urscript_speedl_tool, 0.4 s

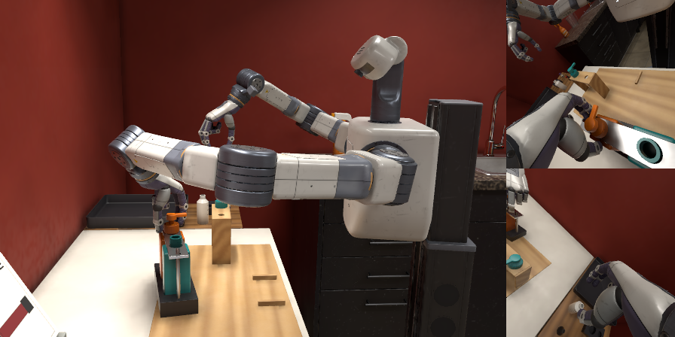R -106 229 1480, 0 100 0, -97 0 -25, 52, tips 15 13 125, 24 80 126, 7 80 125, -10 40 66, -22 39 59. L -190 355 1058, 0 100 0, -46 0 -89, 48, tips 12 -13 124, 24 -77 125, 7 -76 125, -10 -40 65, -21 -39 58. Base. Camera 1317, 0 20 98, 100 -2 0

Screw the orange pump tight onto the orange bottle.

speedl(in_tool([0.000, 0.000, 0.000, 0.00, 0.00, 0.00]), a=5) # right
rq_move(118) # right
set_thumb([0.000, 0.000, 0.000]) # right
set_index([0.000, 0.000, 0.000]) # right
set_middle([0.000, 0.000, 0.000]) # right
set_ring([0.000, 0.000, 0.000]) # right
set_little([0.000, 0.000, 0.000]) # right
speedl(in_tool([0.006, 0.001, -0.004, 0.00, 0.00, -0.94]), a=5) # left
rq_move(129) # left
set_thumb([0.000, -0.010, 0.000]) # left
set_index([0.000, 0.000, 0.000]) # left
set_middle([0.000, 0.000, 0.000]) # left
set_ring([0.000, -0.001, 0.003]) # left
set_little([-0.001, 0.000, 0.002]) # left
set_base([0.000, 0.000, 0.000])
